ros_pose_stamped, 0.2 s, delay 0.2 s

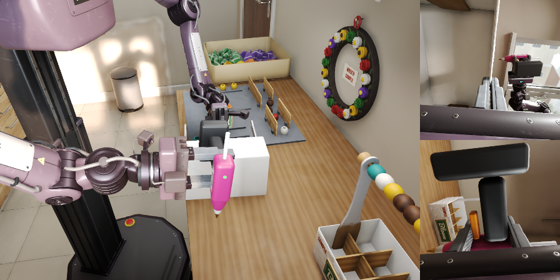R 486 -248 291, 91 38 -15, 14 4 99, 50. L 424 33 152, 26 -96 -1, 1 -1 100, 2. Base. Camera 569 -671 656, -20 79 -57, 98 22 -5
right_pose: {position: {x: 0.4858, y: -0.2480, z: 0.2908}, orientation: {x: 0.425, y: 0.626, z: 0.545, w: 0.359}}
right_gripper: {position: 0.0499}
left_pose: {position: {x: 0.4243, y: 0.0327, z: 0.1521}, orientation: {x: 0.705, y: 0.097, z: 0.092, w: 0.697}}
left_gripper: {position: 0.0022}
base: {forward: 0.0000, left: 0.0000, turn_left: 0.000}

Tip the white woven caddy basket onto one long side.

right_pose: {position: {x: 0.4849, y: -0.2480, z: 0.2916}, orientation: {x: 0.426, y: 0.626, z: 0.546, w: 0.359}}
right_gripper: {position: 0.0477}
left_pose: {position: {x: 0.4242, y: 0.0323, z: 0.1491}, orientation: {x: 0.702, y: 0.094, z: 0.095, w: 0.700}}
left_gripper: {position: 0.0002}
